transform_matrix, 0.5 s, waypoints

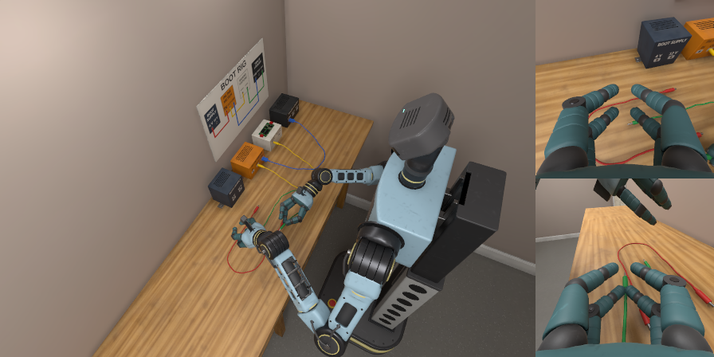R 393 99 899, 25 92 -30, 96 -27 -2, 14, tips 19 -15 131, 19 15 131, -19 8 131, -19 -7 131. L 501 231 953, 76 -21 -61, -26 -97 0, 15, tips 19 16 131, 19 -15 131, -19 -16 131, -19 16 131. Base. Camera 103 587 1945, 34 -48 -80, -87 -48 -8
right matrix: 0.097 0.963 0.251 0.393 0.282 -0.268 0.921 0.099 0.954 -0.018 -0.298 0.899; gripper: 0.014; thumb: 0.019 -0.015 0.131; index: 0.019 0.015 0.131; middle: -0.019 0.008 0.131; ring: -0.019 -0.007 0.131
left matrix: 0.593 -0.261 0.762 0.501 -0.157 -0.965 -0.208 0.231 0.789 0.004 -0.614 0.953; gripper: 0.015; thumb: 0.019 0.016 0.131; index: 0.019 -0.015 0.131; middle: -0.019 -0.016 0.131; ring: -0.019 0.016 0.131
base: 0.000 0.000 0.000

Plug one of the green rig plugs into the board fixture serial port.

right matrix: 0.225 0.801 0.555 0.445 0.284 -0.598 0.749 -0.023 0.932 -0.011 -0.362 0.910; middle: -0.019 -0.002 0.127; ring: -0.019 0.003 0.127
left matrix: 0.593 -0.260 0.762 0.501 -0.158 -0.966 -0.207 0.231 0.789 0.003 -0.614 0.953; index: 0.019 -0.016 0.131; middle: -0.019 -0.017 0.131
